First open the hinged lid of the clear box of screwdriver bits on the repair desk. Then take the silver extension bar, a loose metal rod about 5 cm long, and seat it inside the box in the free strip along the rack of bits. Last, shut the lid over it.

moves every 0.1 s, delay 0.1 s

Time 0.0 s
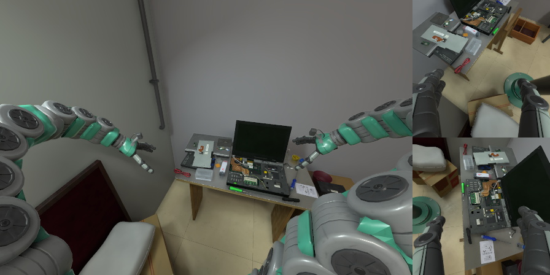C534 R602611381453579538534476591126t500425646i512574647m488574647e610530301 L435622385562577518525503403126t500575645i512426647m488426647e397542315

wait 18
R498501501500501500500 L501501500
R488506504498505500500t500505500i500495500m500495500 L504506502501497500500
R476511507495509499500 L509511504501494500500
R466515511493513499500t500504500i500496500m500496500 L512516505502492500500
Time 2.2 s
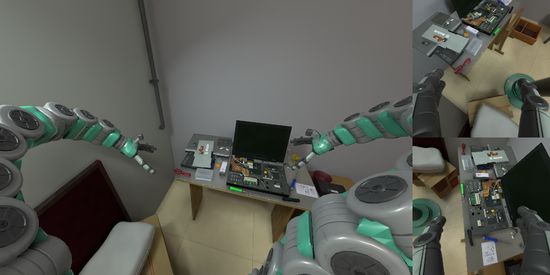C534 R598613382455580539538478590126t500428646i512571647m488571647e608530301 L436624385561576520528503404126t500575645i512426647m488426647e397542315

R459519512492515499500t500503501i500498501m500498501 L514519506503491500500
R458521513492517498500t500513503i500490502m500490502 L516521506503490500500
R457521513492517498500t500501500i500499500m500499500 L516520508503489500500
R457519514492517499500t500509501i500493501m500493501 L516520507503490500500
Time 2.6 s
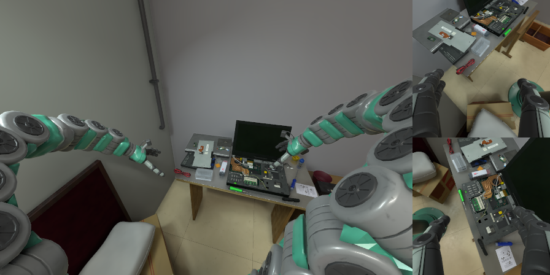C534 R580622387466586538558488581110t500436648i512564648m488564648e592526309 L443633388558575531541507409126t500575645i512426647m488426647e399545314

R456520513492517499500t500494497i500504498m500504498 L515520507503490500500
R457520514492517499500t500495498 L516520506503489500500
R457520514492517499500 L517520506503490500500
R457521514492517498500 L516519507503490500500
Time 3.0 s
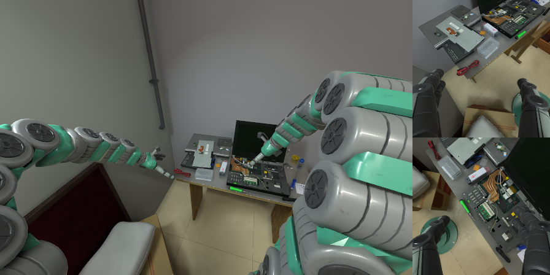C534 R562631393477591534577496564116t500433646i512566647m488566647e569525321 L450642391552574542554510416126t500575645i512426647m488426647e402550314

R456521513492516499500i500501500m500501500 L516520506503490500500
R457520513492516499500 L516520506503490500500
R457520513492517499500 L516521506503490500500
R457521514492517499500 L517521506503490500500
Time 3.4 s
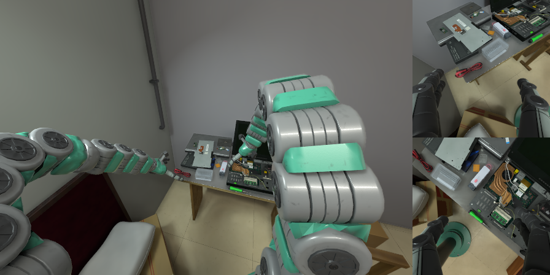C534 R543640399487596526590501543119t500431645i512568647m488568647e543529334 L457651395545572553566513426126t500575645i512426647m488426647e406556316

R457520515493516499500 L516520507503489500500
R457520515493516499500 L516520507503489500500
R458521514492517499500 L516521506502490500500
R457521515492517499500 L517521506502490500500
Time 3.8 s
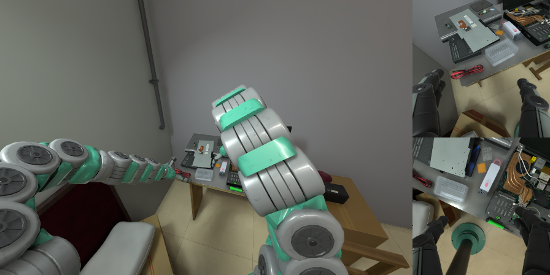C534 R524649405495598517598502519119t500431645i512568647m488568647e518540343 L464660398537570562577515438126t500575645i512426647m488426647e410566319

R457520514492517500500 L517522507503490500500
R458521515492517500500 L516522507503490500500
R460523514492516500500 L516521507503490500500e518527509
R470528511494513500500 L516520507503490500500e524523511
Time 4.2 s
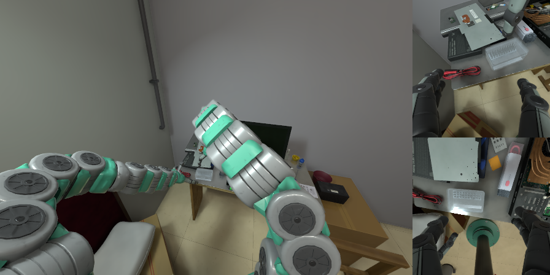C534 R505659411500600505600500493119t500431645i512567647m488567647e504554352 L471670401527567569585517450126t500575645i512426647m488426647e415579322

R482532508497508501500 L516519507503490500500e527520511
R492528505499504501500 L513517505502491500500e526514511
R500521502 L510513504502494500500e523508509
R502511501 L505506503
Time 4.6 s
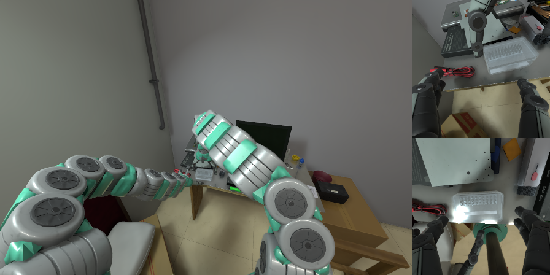C534 R497672413501600499598499482119t500431645i512567647m488567647e502566361 L477677404518565574591518462126t500575645i512426647m488426647e426587327

R501503501
L500500500500499500500
hold
hold
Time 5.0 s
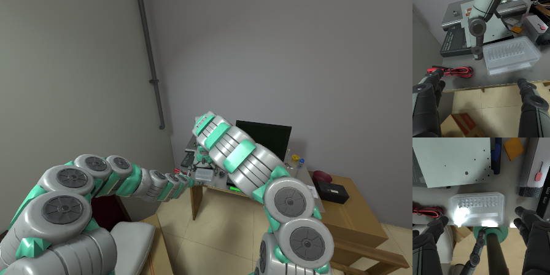C534 R498673413500600500598500482119t500431645i512567647m488567647e502567361 L477678404516564575592518465126t500575645i512426647m488426647e429588328

hold
R498503501 L500500502
R496506501500499501500 L500501504e506496505
R497510500 L500501505e508494506
R498512500 L499501505e507495505
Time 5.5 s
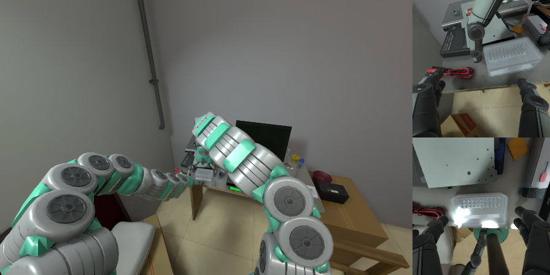C534 R497675414499600500599501483119t500431645i512567647m488567647e502568362 L477679405516564575592518464126t500575645i512426647m488426647e431587329

R498513500 L499501506e505498504
R499513500 L499501505
R500511500 L500502505
R500508500 L500502504
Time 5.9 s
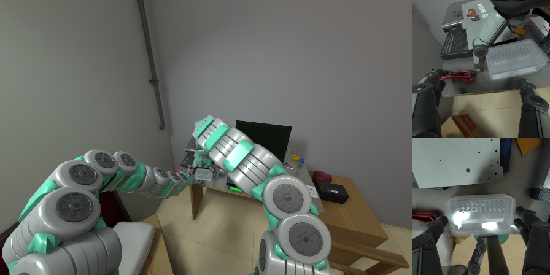C534 R496681413499600500599500483119t500431645i512567647m488567647e502572364 L477679408516564575592518465126t500575645i512426647m488426647e433586331

L500501502
hold
hold
R500500500
Rt500504500i500497500m500497500
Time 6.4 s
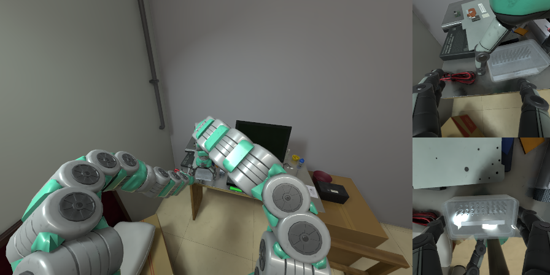C534 R496682413499600500599501483119t500431645i512567647m488567647e502573364 L477679409516564575592518465126t500575645i512426647m488426647e433586331

Rt500510500i500492500m500492500
Rt500512500i500488500m500488500
Rt500509500i500488500m500488500
Ri500495500m500495500
Rt500504502i500495501m500495501
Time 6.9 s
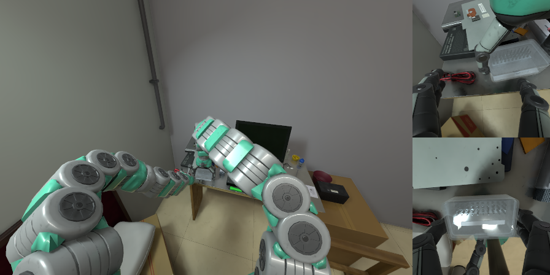C534 R496682413499600500599501483101t500440645i512558646m488558646e502573364 L477679409516564575592518465126t500575645i512426647m488426647e433586331

Rt500516503i500489502m500489502
Rt500525502i500482501m500482501
Ri500482501m500482501
Rt500526500i500478500m500478500
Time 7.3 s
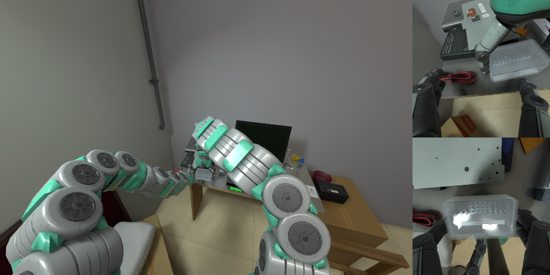C534 R496682413499600500599501483099t500441646i512557647m488557647e502573364 L477679409516564575592518465126t500575645i512426647m488426647e433586331

hold
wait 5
R500501500 L500500503
R500502500500500499500 L500500505
R500503500 L500500506500499500500
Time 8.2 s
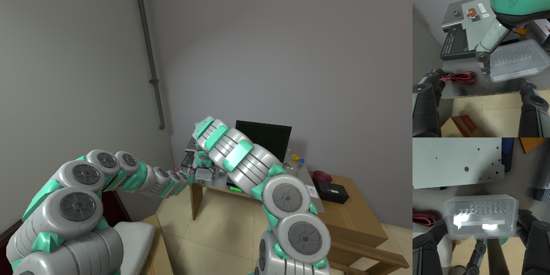C534 R496682413499600500599501483098t500442646i512557647m488557647e502573364 L477679409516564575592518465126t500575645i512426647m488426647e433586332

L500500506
hold
hold
hold
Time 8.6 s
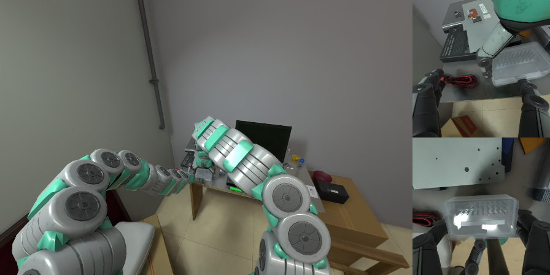C534 R496682414500600500599500483098t500442646i512557647m488557647e502573364 L477679411516564575592518465126t500576645i512426647m488426647e435586333

R500504499 L500500502
R500505499 L500500504
R500506499 L500497503
R500507499 L500495502t500498501
L500494502500499500500t500497501
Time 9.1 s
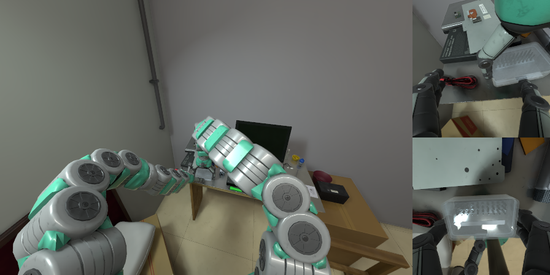C534 R496682414500600500599500483098t500442646i512557647m488557647e502573364 L477679412516564575592519464126t500577645i512426647m488426647e435586333

L499493502
L499492502
L499491502t500496502
L500491502
